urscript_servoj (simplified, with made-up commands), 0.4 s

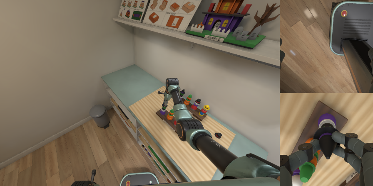R joints 41 2 59 1 -100 20, 621 -251 970, 0 0 -100, 94 -35 0, 16, tips 0 -17 145, 12 16 146, -12 16 146. L joints -52 4 121 2 -70 92, 124 250 806, 0 0 -100, -1 -100 0, 126, tips 0 75 145, 12 -74 147, -12 -74 147. Torso joints 850. Base. Camera 132 -4 1614, 70 -4 -71, -5 -100 0
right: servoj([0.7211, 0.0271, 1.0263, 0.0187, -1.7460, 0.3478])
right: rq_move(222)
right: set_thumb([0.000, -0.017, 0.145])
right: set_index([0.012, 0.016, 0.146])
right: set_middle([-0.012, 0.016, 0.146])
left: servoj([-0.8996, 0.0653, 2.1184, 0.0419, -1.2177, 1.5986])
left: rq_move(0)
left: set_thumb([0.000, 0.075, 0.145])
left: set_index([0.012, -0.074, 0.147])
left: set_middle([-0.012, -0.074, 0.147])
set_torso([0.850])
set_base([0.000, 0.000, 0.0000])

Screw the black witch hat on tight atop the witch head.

right: servoj([0.7275, 0.0248, 1.0060, 0.0163, -1.7337, 1.2571])
right: rq_move(253)
right: set_thumb([0.000, -0.006, 0.140])
right: set_index([0.012, 0.007, 0.143])
right: set_middle([-0.012, 0.008, 0.144])
left: servoj([-0.8981, 0.0642, 2.1188, 0.0410, -1.2202, 1.5981])
set_base([0.000, 0.000, -0.0001])
